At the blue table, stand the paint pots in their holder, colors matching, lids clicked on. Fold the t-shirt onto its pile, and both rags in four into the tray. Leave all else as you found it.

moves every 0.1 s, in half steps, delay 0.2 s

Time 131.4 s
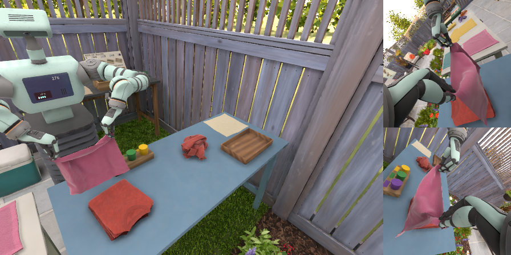C532 R384615376500600500599500514000t513535606i520542606m502540605e290589373 L422615411499600500530500595000t513467605i520459605m505461606e435587504

hold
R494502499 L492502499
R489510496 L488510500
R480520489 L477520498
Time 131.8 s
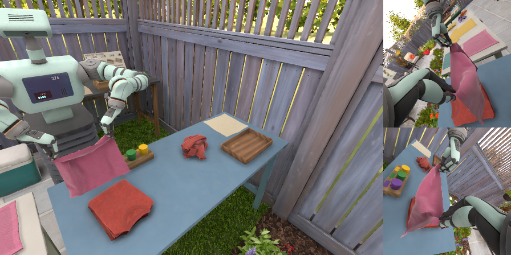C532 R383615376500600500599500514000t513535606i520542606m502540605e290589373 L421615411500600500530500595000t513467605i520459605m505461606e435586504

R469528485 L464528494
R462532482500502500500 L458532493
R462534482 L456532493
R464532482 L458532493500502498500
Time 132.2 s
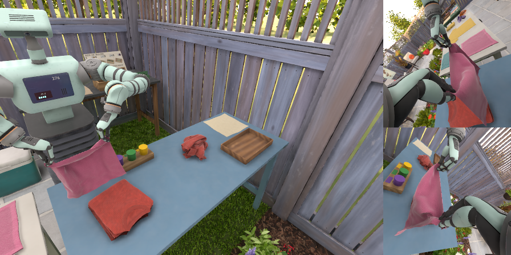C532 R379620373500600500599500514000t513535606i520542606m502540605e285591372 L416620410499600500530500595000t513467605i520459605m505461606e435589503

R467530483 L463530494
R476522488 L471522497
R485512494 L484512499
R492504499 L492504501
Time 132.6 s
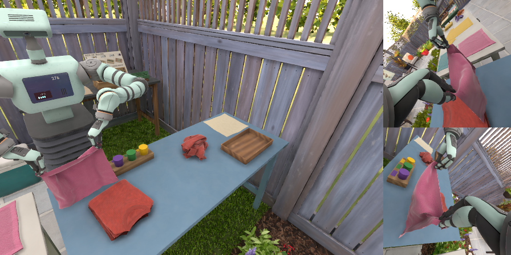C532 R371628369501600500599499513000t513535606i520542606m502540605e277595372 L407628408500600500531500595000t513467605i520459605m505461606e433593500

hold
hold
hold
hold
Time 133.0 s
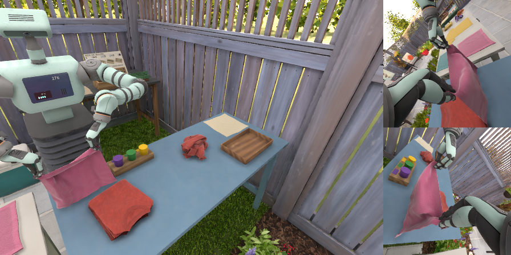C532 R370629369500600500599500513000t513535606i520542606m502540605e275597373 L406629407500600500531500595000t513467605i520459605m505461606e432594499

hold
hold
hold
hold
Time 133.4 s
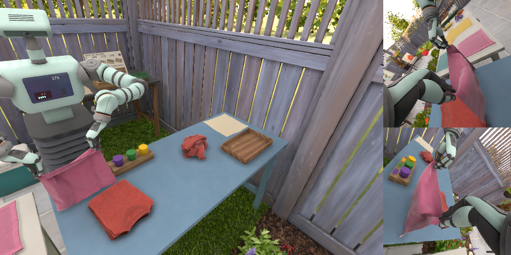C532 R370629369500600500599500513000t513535606i520542606m502540605e275596373 L406629407500600500531500595000t513467605i520459605m505461606e432594499

hold
hold
hold
L498498502
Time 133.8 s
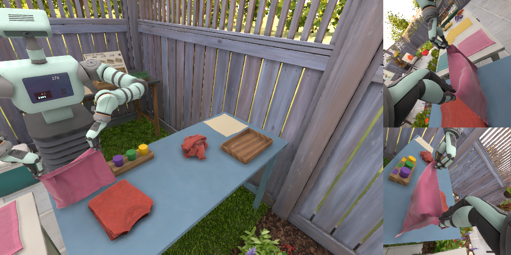C532 R370629369500600500599500513000t513535606i520542606m502540605e275596373 L406629408500600500531500595000t513467605i520459605m505461606e432594499

hold
hold
hold
hold
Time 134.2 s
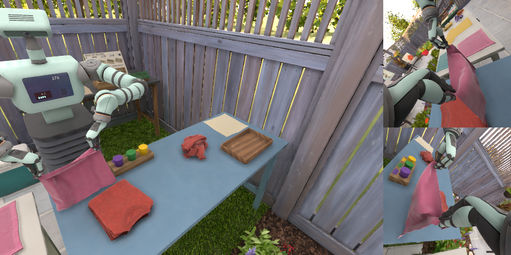C532 R370629369500600500599500513000t513535606i520542606m502540605e275596373 L406629407500600500531500595000t513467605i520459605m505461606e432595499

hold
hold
hold
hold
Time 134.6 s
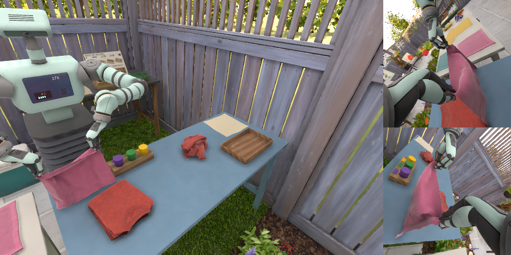C532 R370629369500600500599500513000t513535606i520542606m502540605e275596373 L406629407500600500531500595000t513467605i520459605m505461606e432595499

hold
hold
hold
hold
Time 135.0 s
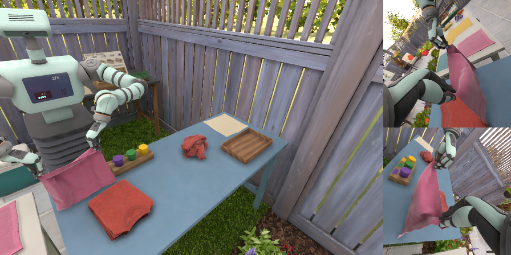C532 R370629369500600500599500513000t513535606i520542606m502540605e275596373 L406629407500600500531500595000t513467605i520459605m505461606e432595499

hold
hold
hold
hold
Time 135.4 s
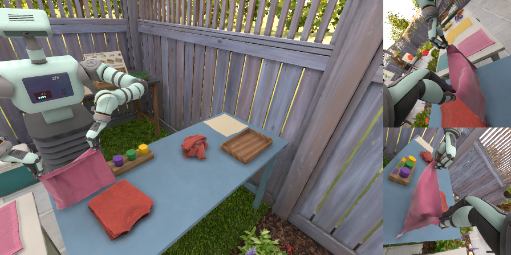C532 R370629369500600500599500513000t513535606i520542606m502540605e275596373 L406629407500600500531500595000t513467605i520459605m505461606e432595499

hold
hold
R500504502 L500504502
R500512502500502500500 L502512502
R501522504 L507524503
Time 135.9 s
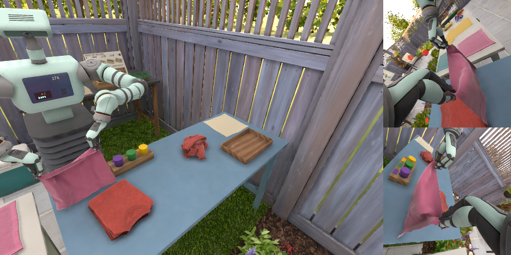C532 R370629369500600500599500513000t513535606i520542606m502540605e275596373 L406629407500600500531500595000t513467605i520459605m505461606e432595499

R501532506 L507534503
R499540508 L505540505
R496542513 L500542510
R490538516498500500500 L490540514
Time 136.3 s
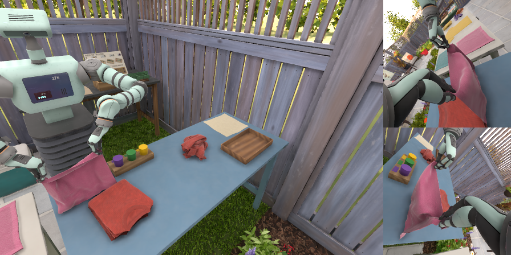C532 R371636369500600500599500512000t513535606i520542606m502540605e276599373 L407636407500600500531500595000t513467605i520459605m505461606e432598500

R485536519 L485538519
R481536521 L483536521
R479534522 L482534523
R480534524 L480534524
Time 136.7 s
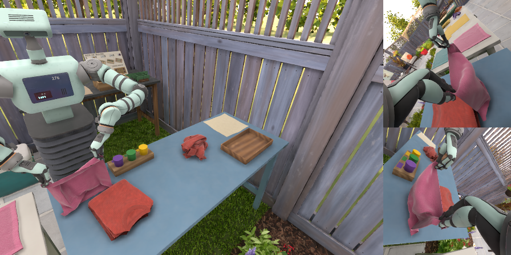C532 R368645373500600500599500512000t513535606i520542606m502540605e273604375 L405645410500600500531500595000t513467605i520459605m505461606e431603502

R478534526 L480532524
R476530526 L478530526
R476528526 L476528528
R476528528 L474528529
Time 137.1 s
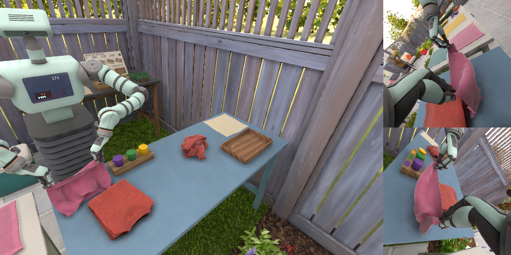C532 R364653377500600500599500512000t513535606i520542606m502540605e269609376 L401653415500600500531500595000t513467605i520459605m505461606e431608506

R474526529 L475528531
R474526529 L475528531
R474528527 L474528529
R476528526 L474526529
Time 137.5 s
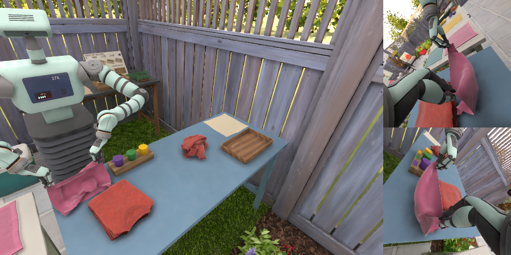C532 R359660383500600499599500512000t513535606i520542606m502540605e263612378 L395660421500600500531500595000t513467605i520459605m505461606e430613511

R474526529 L474526529
R474526529 L476526528
R476526528 L476528528
R474528529 L474528529
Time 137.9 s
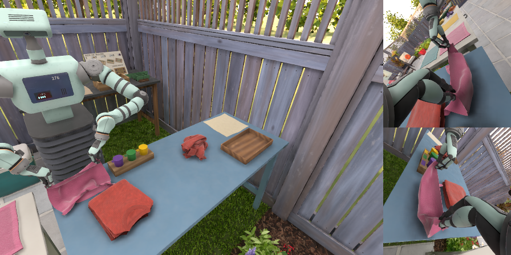C532 R353666389500600500599500512000t513535606i520542606m502540605e258615381 L390667427500600500531500595000t513467605i520459605m505461606e428618515

R474528529 L474528529
R474528529 L476528528
R474528529 L474526529
R476526528 L474528529
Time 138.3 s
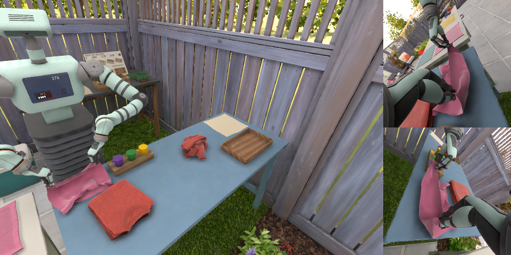C532 R348673395500600500599500512000t513535606i520542606m502540605e253619384 L385673433500600500531500595000t513467605i520459605m505461606e426623519

R476526526 L476528528
R474526527 L476526528
R474526529 L474526529
R474526529 L474526529
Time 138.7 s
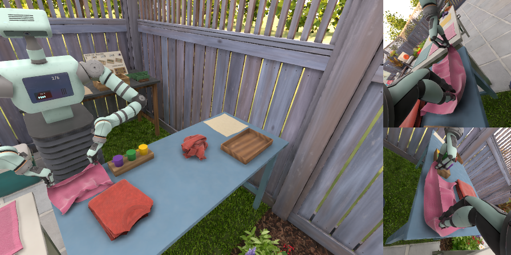C532 R343680401500600500599500512000t513535606i520542606m502540605e249623388 L379680439500600500531500595000t513467605i520459605m505461606e423628524

R474526529 L474526529
R474526529 L474524529
R476522526 L476522526
R483516519 L483516521
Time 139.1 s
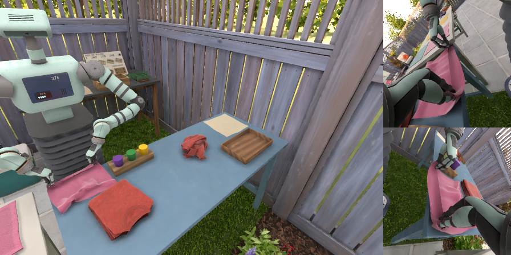C532 R337686407500600500599500512000t513535606i520542606m502540605e244626393 L374686445500600500531500595000t513467605i520459605m505461606e419633529

R490510512 L490510514
R495504507 L495504507
hold
R498496502
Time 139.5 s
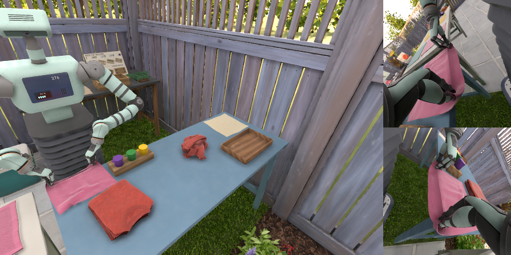C532 R334690411500600500599500512000t513535606i520542606m502540605e241628396 L371690448500600500531500595000t513467605i520459605m505461606e416636532

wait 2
Rm502493496
Rt501516494i497492496m501500498 Lt502486494i497506497m499501498
Rt500495499i499507500m501510499 Lt500504498i498491500m499487500
Rt499482500i499519500m500519500 Lt500517499i499483500m499477500
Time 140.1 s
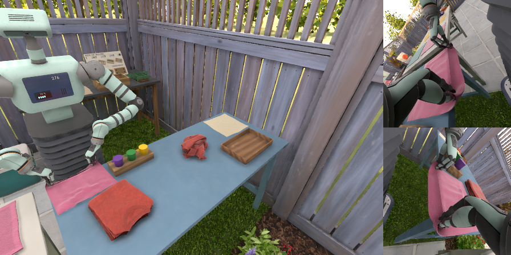C532 R334690411500600500599500512000t513535606i520542606m503540605e241628396 L370690448500600500531500595000t513467605i520459605m505461606e416636533

Rt501479499i499519499m501517500 Lt500520500i499481500m499480500
Rt500482499i499517499m500514500 Lt500517500i500483499m499487499
Rt500492499i499507500 Lt500507500i500491500m500494499
Li500497500m500497500
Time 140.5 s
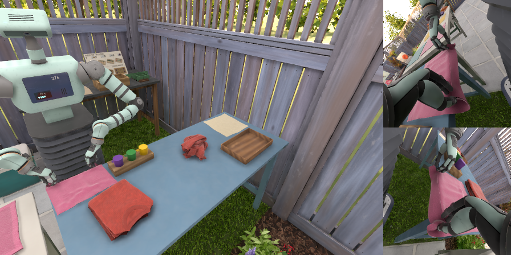C532 R334690411500600500599500512020t513523606i519557606m503556605e241628396 L371690448500600500531500595021t513478604i518445605m504443606e416636533

hold
Ri500499500
hold
hold
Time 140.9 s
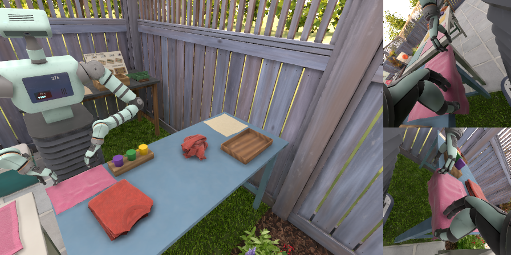C532 R334690411500600500599500512035t513515605i518564606m503563605e241628396 L371690448500600500531500595036t513485604i518437605m504437605e416636533

hold
R500490502 L500490502
R500480502 L500478502
R498464500 L498464502
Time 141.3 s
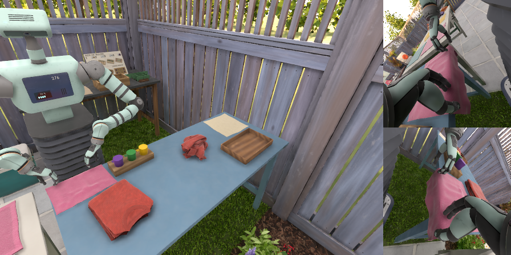C532 R334690411500600500599500512035t513515605i518563605m503563605e241628396 L371690448500600500531500595035t513485604i518437605m504437605e416636533

R498450500 L500452502
R502444498 L504446499
R505444493502502500500 L512444498498496500500
R510440484502510500500e506482485 L530440495498486502500
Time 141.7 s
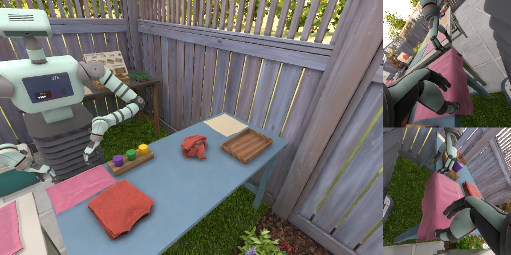C532 R334683411500600500599500512035t513515605i518563605m503563605e240625394 L371683448500600500531500595035t513485604i518437605m504437605e418634532

R514436473500520500500 L545436492500476502500
R519436466500528500500 L561434490500470500500
R522436462500530500500 L573434486500466500500
R525434457498532500500 L577434485500464500500
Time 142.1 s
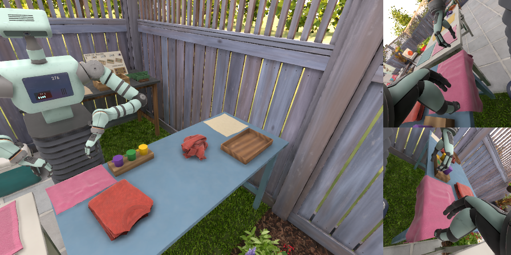C532 R336670407500600500600500504035t513515605i518563605m503563605e241620390 L377670447499600500521500598035t513485604i518437605m504437605e423628532

R525434455498532500500 L577434485500464500500
R523434456500532500500 L577434485500464498500
R523434458500530500500 L577436485500464498500
R524436460500530500500 L573438486500464500500
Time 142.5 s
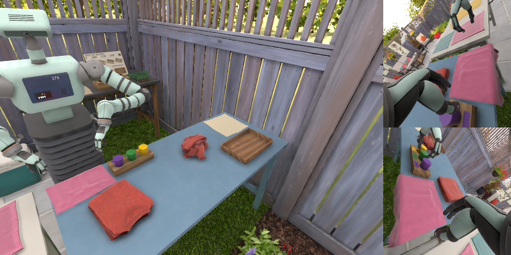C532 R341656397500600500598500480035t513515605i518563605m503563605e246616385 L393656443499600500495500600035t513485604i518437605m504437605e429619532

R522442462500528500500 L567440487500468500500
R515456471498520500500 L551454491500476498500
R509470482498514500500 L532470495500484498500
R503484493 L514486498
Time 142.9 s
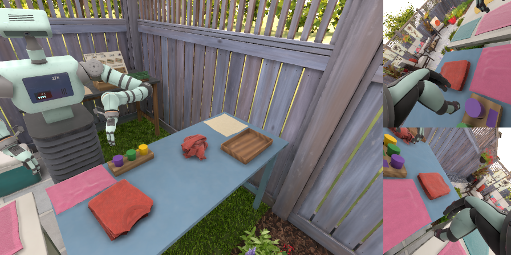C532 R346643388500600501591501459035t513515605i518563605m503563605e254610380 L410643440499600500469500595035t513485604i518437605m504437605e433609530

hold
L498496502
L498496502500500500500
L498498502
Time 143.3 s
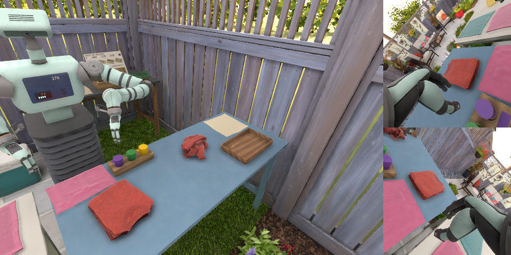C532 R348639385499600500588501453035t513515605i518563605m503563605e256608378 L414639439500600499462500592035t513485604i518437605m504437605e434607529

hold
B500504500
B501511500
B502519500
B503526500
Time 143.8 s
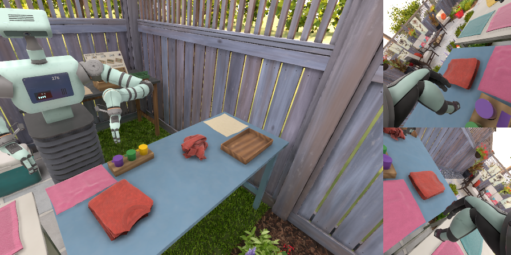C532 R348640385500600500588500453035t513515605i518563605m503563605e256608379 L414639439500600500462500592035t513485604i518437605m504437605e435607529

B504533500
R503496506500500500500 B505540500
R500496502 B506546500
B506552500
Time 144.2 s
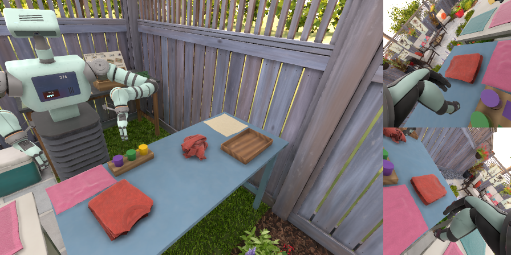C532 R357639392500600500588500453035t513515605i518563605m503563605e266608385 L423639446500600500462500592035t513485604i518437605m504437605e444607536

B506557500
B507561500
B508564500
B508567500
